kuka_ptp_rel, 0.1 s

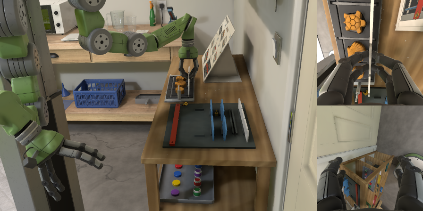R joints 56 -28 20 133 163 142 -117, 335 -312 129, 56 22 -80, -73 -32 -60, 126, tips 18 -74 147, 18 74 147, -18 74 147, -18 -74 147. L joints 61 4 58 41 134 129 -89, 319 614 70, 1 -2 -100, 95 31 0, 0, tips 18 8 146, 18 -7 146, -18 -8 146, -18 7 146. Torso joints 781. Base. Camera 826 -863 640, -38 82 -42, 92 39 -6

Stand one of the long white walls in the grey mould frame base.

L: PTP_REL {A1 0.16, A2 0.13, A3 -0.60, A4 0.09, A5 0.41, A6 -0.65, A7 0.25}
